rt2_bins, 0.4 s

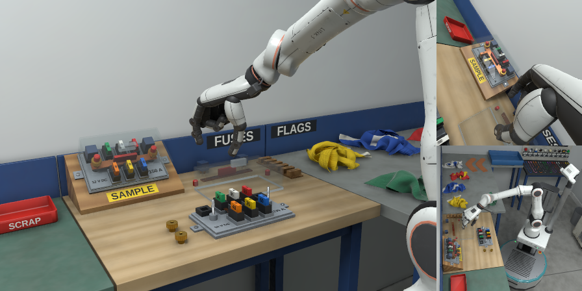R 452 -502 141, 14 -22 -97, 92 -34 20, 47, tips 22 19 176, 22 113 178, 9 62 105, -14 57 94, -31 56 85. Base. Camera 310 536 415, 12 -96 -26, -99 -12 -2

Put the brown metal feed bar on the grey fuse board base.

0 125 71 114 112 146 218 165 128 128 128 128 128 128 128 128 128 128 128 128 128 128 128 128 128 128
